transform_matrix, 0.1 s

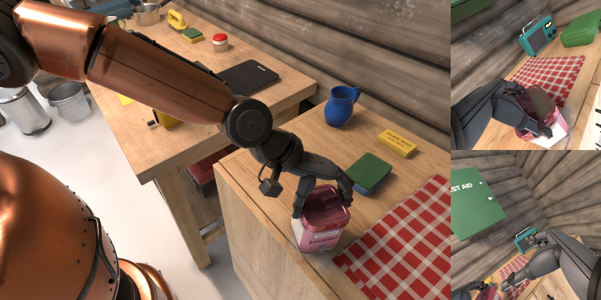R 326 -457 245, 87 48 -10, 49 -86 13, 81, tips 13 -10 103, 18 89 104, 3 90 105, -11 90 102. L 565 -289 109, -5 -30 -95, -91 40 -8, 76, tips 17 8 104, 18 -80 105, 4 -80 105, -10 -79 102. Camera 322 -424 526, 32 61 -73, 83 -55 -10
right matrix: 0.022 0.486 0.874 0.326 0.157 -0.865 0.477 -0.457 0.987 0.127 -0.095 0.245; gripper: 0.081; thumb: 0.013 -0.010 0.103; index: 0.018 0.089 0.104; middle: 0.003 0.090 0.105; ring: -0.011 0.090 0.102
left matrix: -0.408 -0.912 -0.049 0.565 -0.865 0.403 -0.300 -0.289 0.293 -0.080 -0.953 0.109; gripper: 0.076; thumb: 0.017 0.008 0.104; index: 0.018 -0.080 0.105; middle: 0.004 -0.080 0.105; ring: -0.010 -0.079 0.102

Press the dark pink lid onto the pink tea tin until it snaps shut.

right matrix: 0.024 0.487 0.873 0.329 0.156 -0.865 0.477 -0.458 0.987 0.125 -0.097 0.244
left matrix: -0.406 -0.912 -0.053 0.566 -0.866 0.403 -0.296 -0.290 0.291 -0.074 -0.954 0.108; gripper: 0.061; thumb: 0.015 -0.042 0.102; index: 0.017 -0.049 0.102; middle: 0.004 -0.064 0.104; ring: -0.010 -0.073 0.102
